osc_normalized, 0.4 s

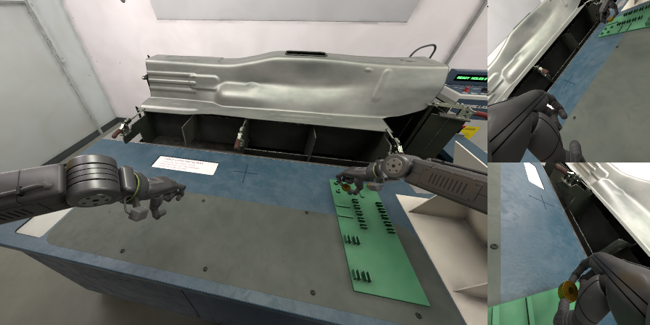R 587 -369 826, 0 0 -100, 87 49 0, 13, tips 14 21 91, 15 56 92, 6 37 53, -8 35 48, -18 34 43. L 426 185 937, 0 0 -100, -87 50 0, 22, tips 14 -15 91, 14 -64 91, 5 -37 63, -8 -34 55, -18 -33 50. Base. Head 0 40. Camera 138 0 1330, 76 0 -65, 0 -100 0

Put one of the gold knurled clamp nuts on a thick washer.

[-0.345, 0.399, 0.243, 0.000, 0.000, 0.000, 1.00, 0.000, 0.000, 0.000, 0.000, 0.000, 0.000, 0.000, 0.000, 0.000, 0.000, 0.005, -0.006, -0.002, 0.006, -0.006, 0.000, 0.000, 0.000, 0.000, 0.000, 0.000, 0.45, 0.000, 0.000, 0.000, 0.000, 0.000, 0.000, 0.000, 0.000, 0.000, 0.000, 0.000, 0.000, 0.000, 0.000, 0.000, 0.000, 0.000, 0.000, 0.000, 0.000]
